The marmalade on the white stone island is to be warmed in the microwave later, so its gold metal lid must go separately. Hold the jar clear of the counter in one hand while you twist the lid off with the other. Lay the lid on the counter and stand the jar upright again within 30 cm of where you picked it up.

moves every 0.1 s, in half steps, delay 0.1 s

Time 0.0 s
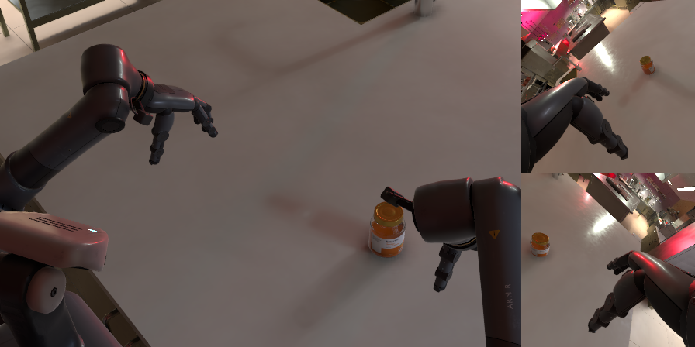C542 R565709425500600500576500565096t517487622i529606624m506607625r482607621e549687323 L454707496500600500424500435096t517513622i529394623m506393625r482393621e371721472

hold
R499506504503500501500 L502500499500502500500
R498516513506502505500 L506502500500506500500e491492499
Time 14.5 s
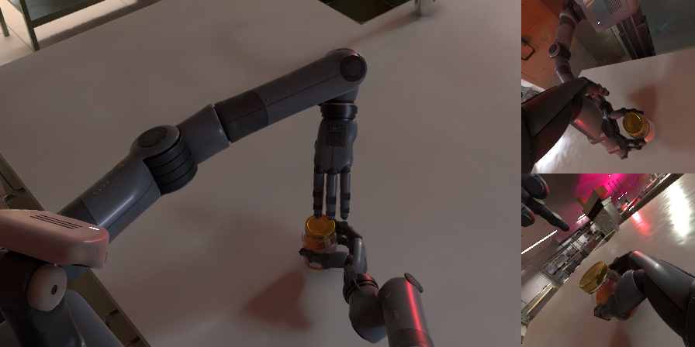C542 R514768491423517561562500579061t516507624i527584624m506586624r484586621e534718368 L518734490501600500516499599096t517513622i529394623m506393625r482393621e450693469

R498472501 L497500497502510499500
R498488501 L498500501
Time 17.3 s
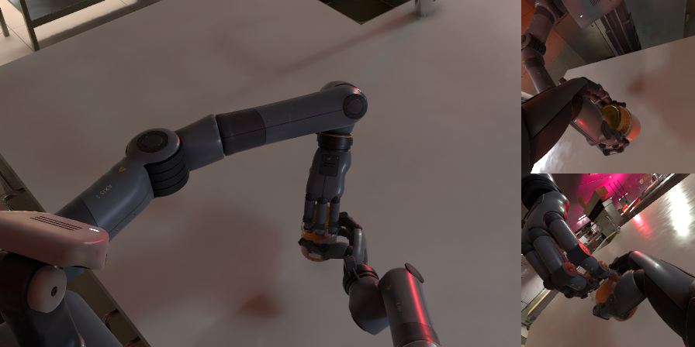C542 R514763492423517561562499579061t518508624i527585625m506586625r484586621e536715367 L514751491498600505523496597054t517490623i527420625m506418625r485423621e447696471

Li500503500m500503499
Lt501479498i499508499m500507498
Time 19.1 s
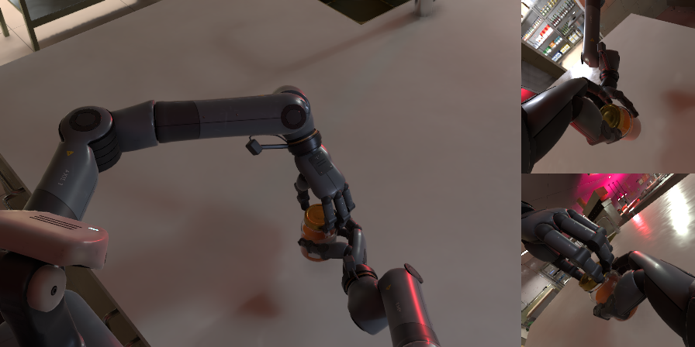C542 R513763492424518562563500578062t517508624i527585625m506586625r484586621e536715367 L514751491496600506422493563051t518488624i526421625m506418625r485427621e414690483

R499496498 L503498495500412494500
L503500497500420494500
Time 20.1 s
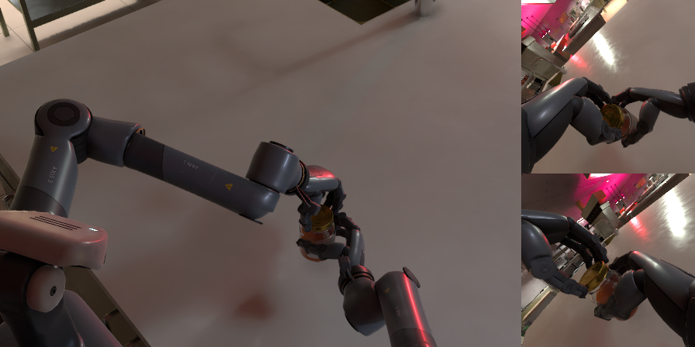C542 R513763492425517564565499576061t515507624i527585625m506586625r484587621e537717366 L515750490497600504441501419051t518488624i526421625m506418625r485427621e412689483

L503498503505402496500
R497498497499502503500 L501498504503402497500e588498481
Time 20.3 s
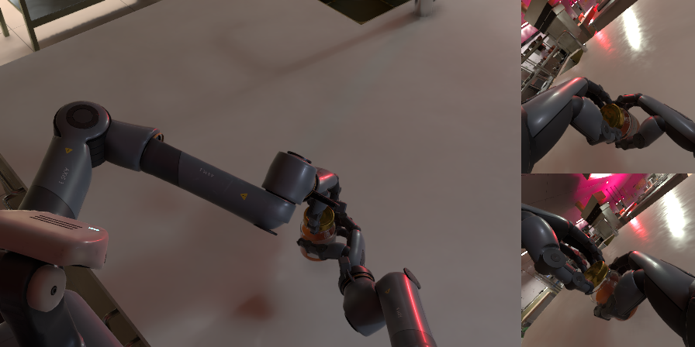C542 R513763492426517565565499576061t516507624i527585625m506586625r484587621e537717365 L516750490498600504465503406051t517488624i526422625m506418625r485427621e416689483

L499498504503402497500
L499496503506404498500e583506472
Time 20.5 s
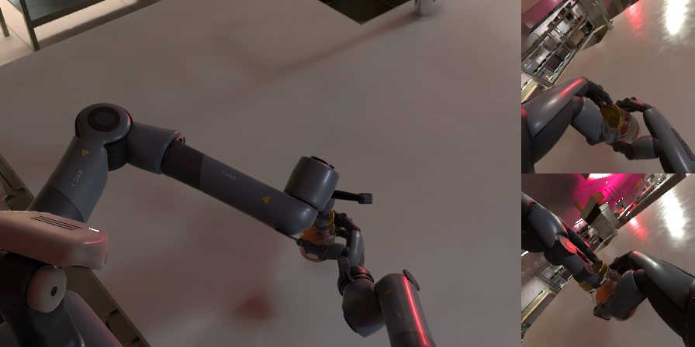C542 R513763492426517565566499575061t517508624i527585625m506586625r484586621e537718365 L516751491498600503501503400051t516488624i526422625m506418625r485427621e425689481

R501496497 L498498501504404499500e585484463
R501498496500502500500 L496500501503402497500e584458453
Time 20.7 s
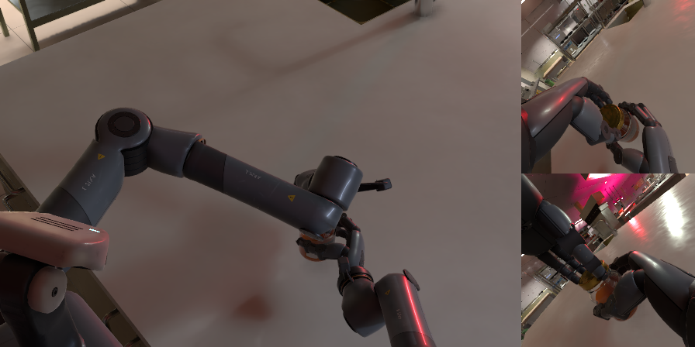C542 R513763492426517565566500575061t517508624i527585625m506586625r484586621e537718365 L516750491498600503545504411051t516488624i526422625m506418625r485427621e438688476

L496498501503404497500e581448443
L496496501503408497500e572460442
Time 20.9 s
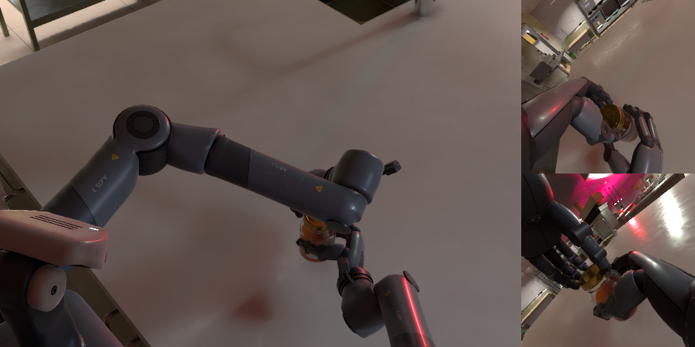C542 R513763492426516566567500575061t517508624i527585625m506586625r484586621e537719364 L516751491498600503574504433051t516488624i526422625m506418625r485427621e447683470

L496496501503414497500e564478444
R499496498499502498500 L496498501504426499500e553490448
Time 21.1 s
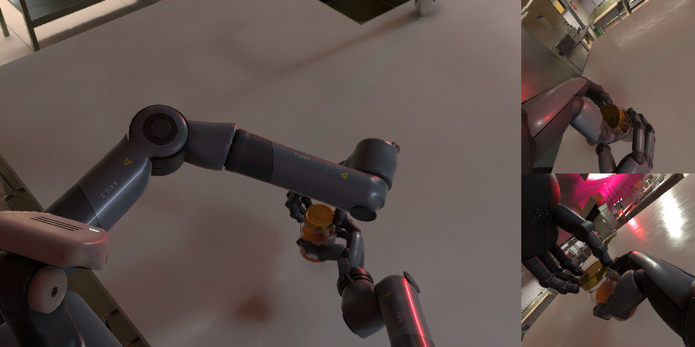C542 R513763491426516566567500575061t517507624i527585625m506586625r484586621e537719364 L515750491498600504588503453051t516488624i526422625m506418625r485427621e450681467

L496498501502440499500t505469494m500513498e544494453
L497498499502458499500e536494460
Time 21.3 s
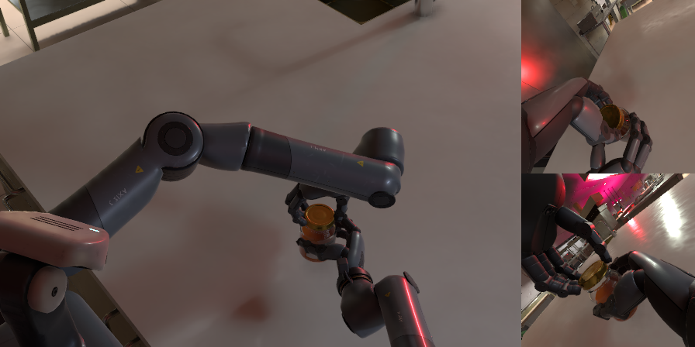C542 R513763491427517566567499574061t518508624i527585625m506586625r484586621e537719364 L515750491498600504598503478051t516488624i526422625m506418625r485427621e456680461

R501496497500500500500 L499498498501472497500e529492466
L497494499502486499500e521490473
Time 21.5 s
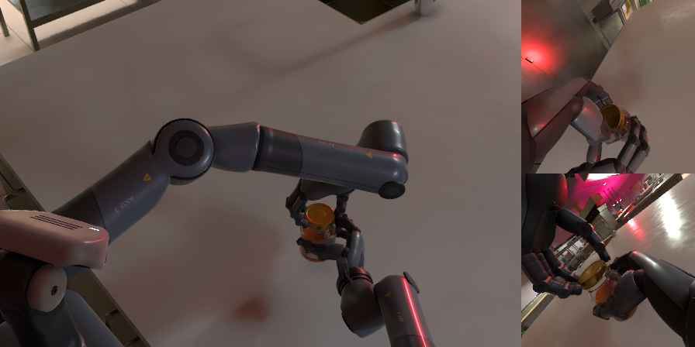C542 R513763491427517566567499574061t518508624i527585625m506586625r484586621e537719364 L515750491497600504600503492051t517488624i526422625m506418625r485427621e460679457

L497488499500496500500
L499488498
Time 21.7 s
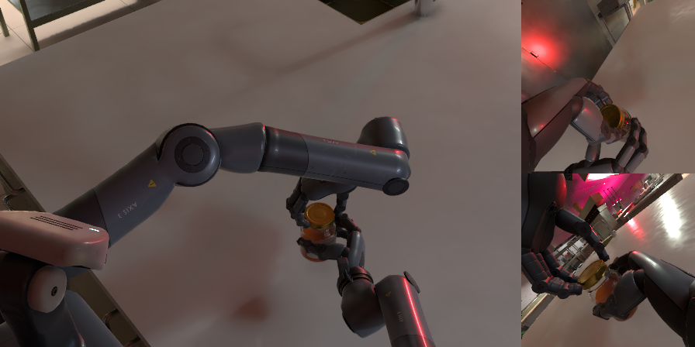C542 R513763491427517566567500574061t518508624i527585625m506586625r484586621e537719364 L515749491498600505600503496051t517488624i526422625m506418625r485427621e463678454

L499488498
L499492498
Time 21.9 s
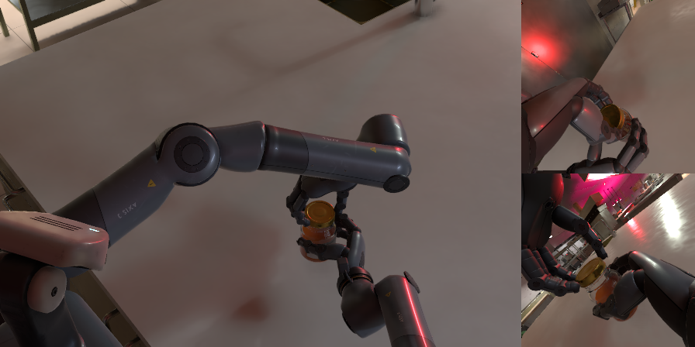C542 R513763491427517566567500574061t518507624i527585625m506586625r484586621e537719364 L515748491498600504600502497051t518488624i526422625m506419625r485427621e463677454

hold
hold
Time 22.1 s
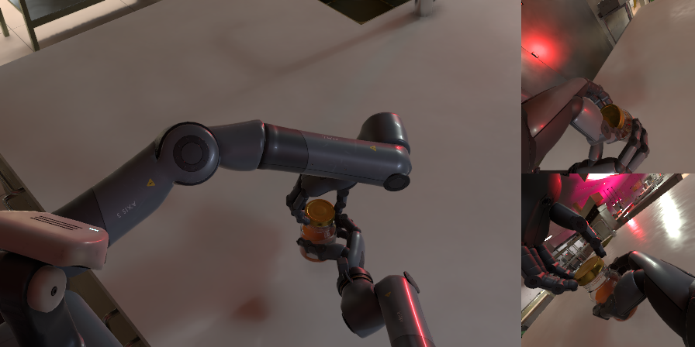C542 R513763491427517566567500574061t518508624i527585625m506586625r484586621e537719364 L515747491498600504600502496051t518488624i526422625m506419625r485427621e462677453

L496486501
L491472505500498500500
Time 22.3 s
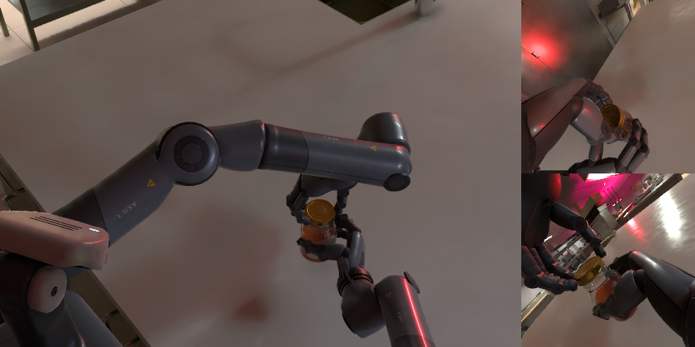C542 R514763491427517566567500574061t518508624i527585625m506586625r484586621e537719363 L515746491498600504600503496051t518488624i526422625m506419625r485427621e462676454

L477464520500496500500
R498500501t502531495i499485499 L461466535499492498500
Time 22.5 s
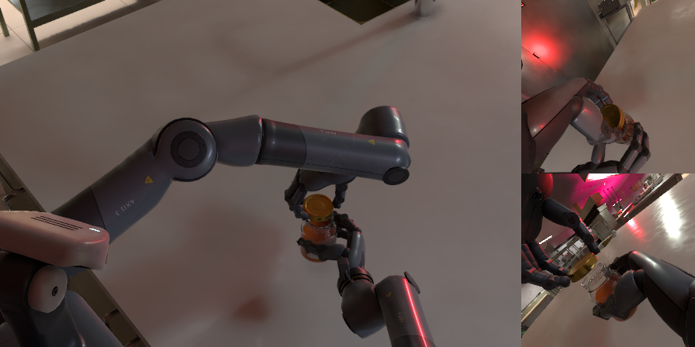C542 R514763491427517566567500574061t518508624i527585625m506586625r484586621e537719363 L514744492498600504600503497051t518488624i526422625m506419625r485427621e462675454

R500502500497502499500 L443478553497490499500e462474527
R500504500 L430494566497490499500e458480532
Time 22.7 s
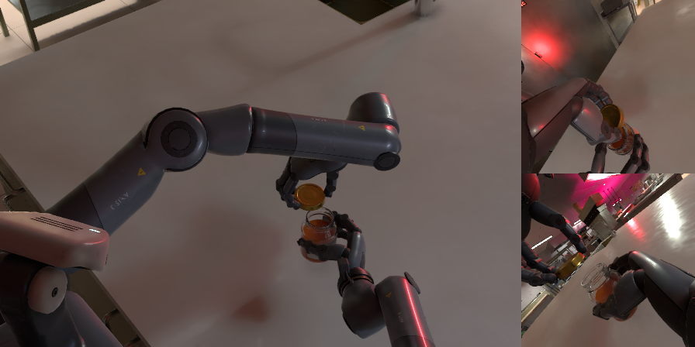C542 R514763491428518567568500574061t518507624i527585625m506586625r484586621e537719364 L507740499498600504600502502051t518488624i526422625m506419625r485427621e456671458

R500506500497502499500 L428510571497490499500e456492535
R500506500 L430524570497490499500t502469493
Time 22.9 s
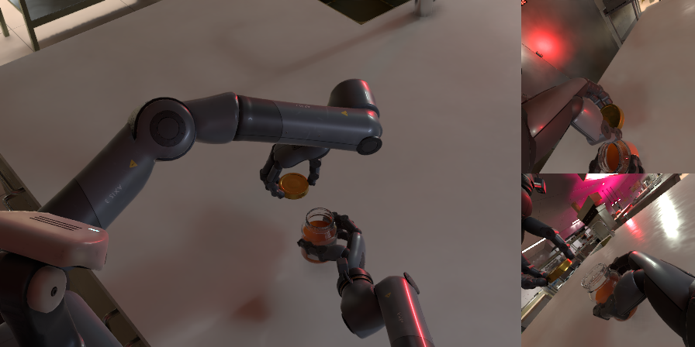C542 R514764491428518567568500573061t517507624i527585625m506586625r484586621e537719363 L501740505499600503600501505051t518488624i526422625m506419625r485427621e454670460

R501504497497500499500 L433538567497490499500
R501504497 L436548562497490499500
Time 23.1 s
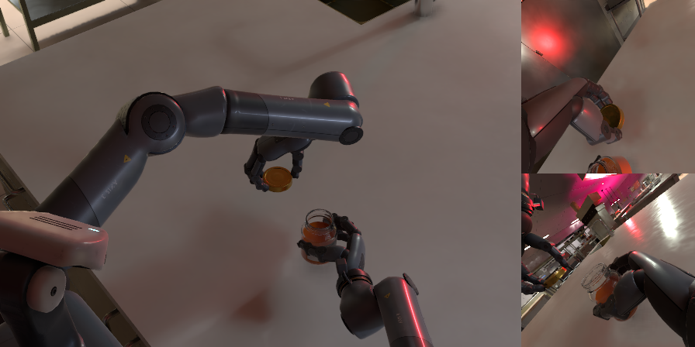C542 R514765492428519567568500573061t517507624i527585625m506586625r484586621e537720364 L494743513499600502600501508051t517488624i526422625m506418625r485427621e449670464

R502504499497502499500 L441560558499492498500
R502504499 L447568552500492500500
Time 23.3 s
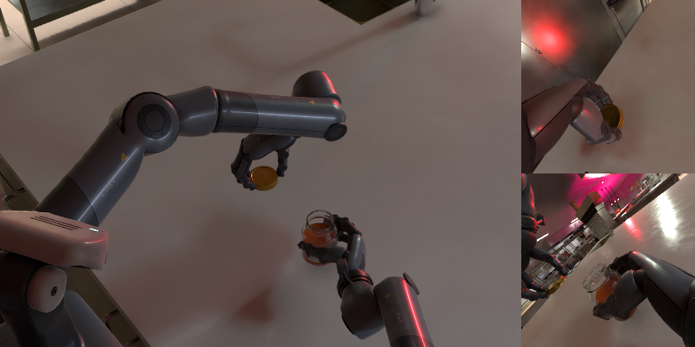C542 R514766491428520567568501573061t517507624i527585625m506586625r484586621e537719364 L487749520500600500599500512051t517488624i526422625m506418625r485427621e446673468

R501504497 L455578543500494500500e499550517
R501504497497500499500 L463586537499494498500e504556511
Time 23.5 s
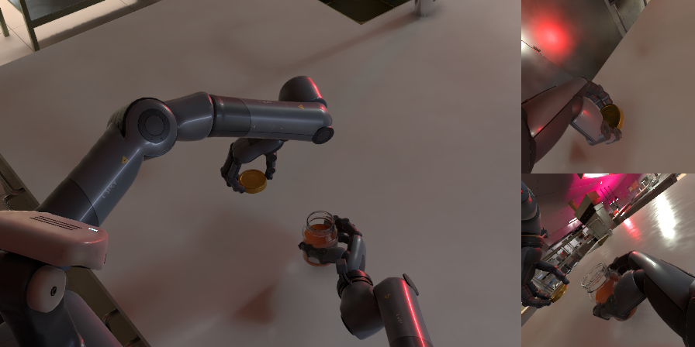C542 R514766491429521567569501572061t517507624i527585625m506586625r484586621e537720364 L481758525500600500599500515051t517488624i526422625m506418625r485427621e444678471

L473584527
R500500500 L483578518500498500500
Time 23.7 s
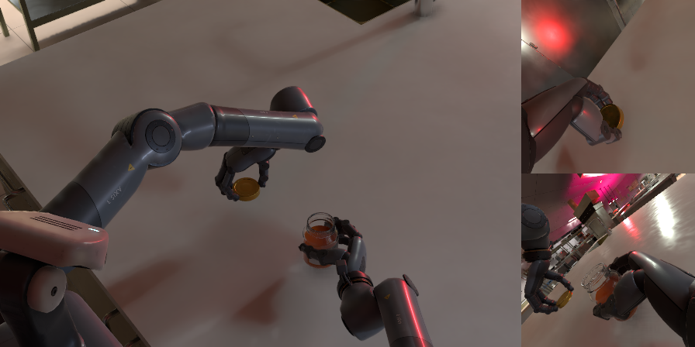C542 R515767491429522567569502572061t517507624i527585625m506586625r484586621e537720364 L477768529500600499599500517051t517488624i526422625m506418625r485427621e445685472

R499500498 L490566507
R499498498500502500500 L493550504
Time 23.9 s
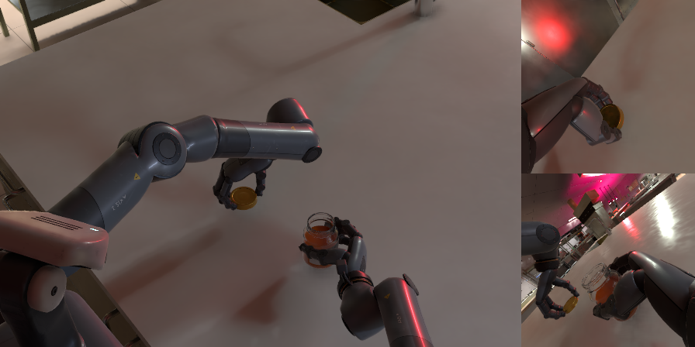C542 R515767492429522567569502572061t517507624i527585625m506586625r484586621e537719364 L476776531500600499598500518051t517488624i526422625m506418625r485427621e446692472

L498534501
L499522498
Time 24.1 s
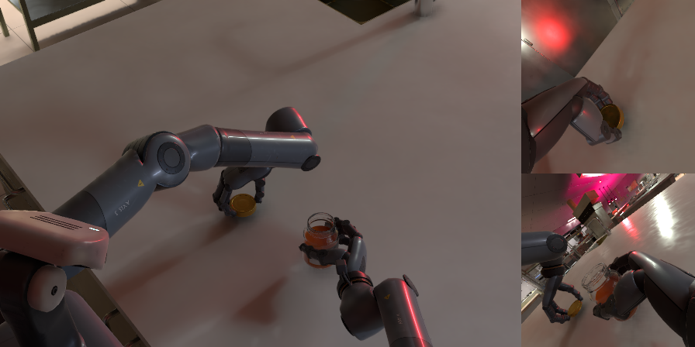C542 R515767492430522568570502572061t517507624i527585625m506586625r484586621e537720364 L475781531500600499598500518051t517488624i526422625m506418625r485427621e446697472

L499514498
R499498498 L500510500
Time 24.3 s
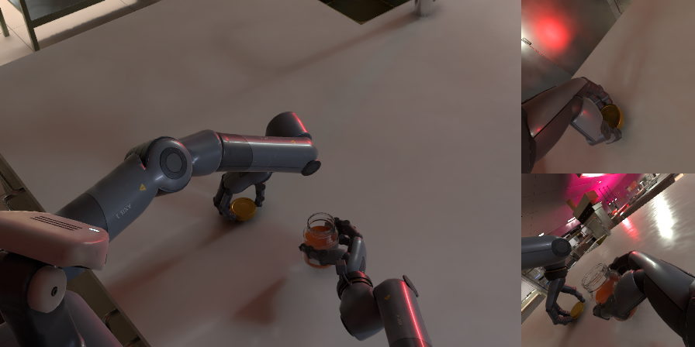C542 R515767491430522568570502572061t517507624i527585625m506586625r484586621e537720364 L475783531500600499598500517051t517488624i526422625m506418625r485427621e447699472

L500506500
hold
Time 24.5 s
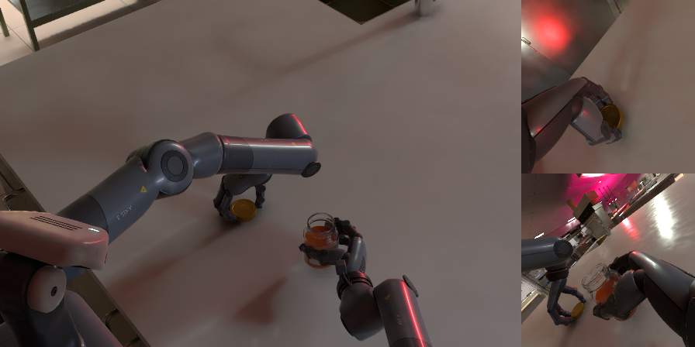C542 R515767491430522568570502572061t517507624i527585625m506586625r484586621e537720364 L475784531500600499598500517051t517487624i526422625m506418625r485427621e447701472

hold
hold
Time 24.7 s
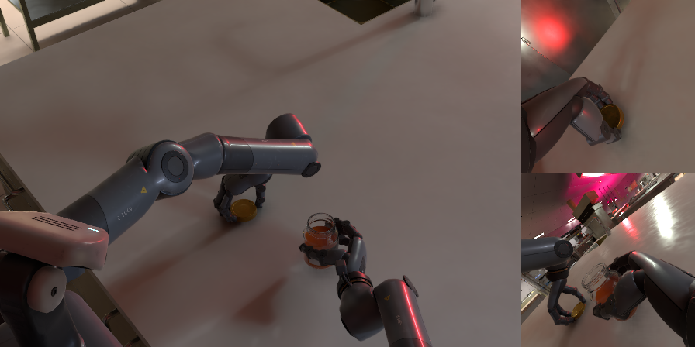C542 R515767491430522568570502572061t517507624i527585625m506586625r484586621e537720363 L475784531500600499598500517051t517487624i526422625m506418625r485427621e447701472

L499504498
L499508498
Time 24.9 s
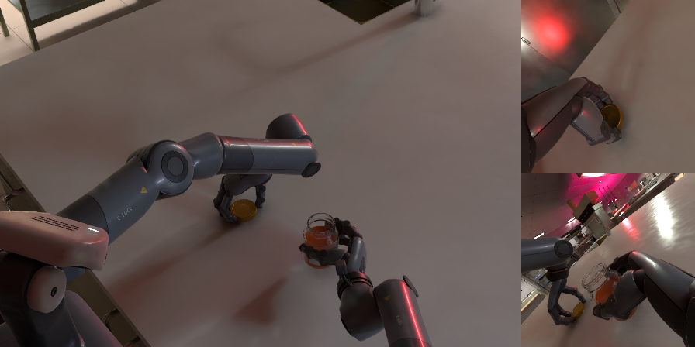C542 R515767491430522568570502572061t517507624i527585625m506586625r484586621e537720363 L475784531500600499598500517051t517487624i526422625m506418625r485427621e447701472

L499510498
L499498498
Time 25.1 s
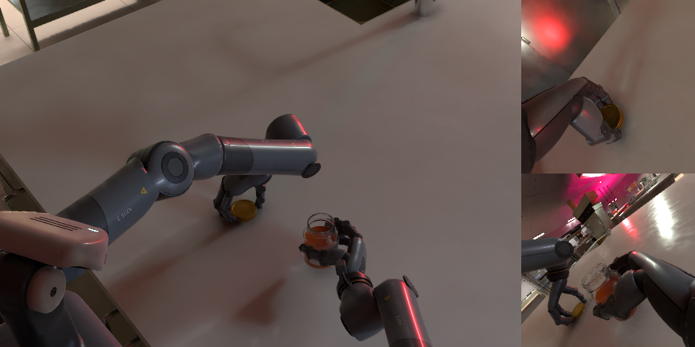C542 R515767491430522568570502572061t517507624i527585625m506586625r484586621e537720363 L475785531500600500598500518051t517488623i526422625m506418625r485427621e447701471

hold
hold
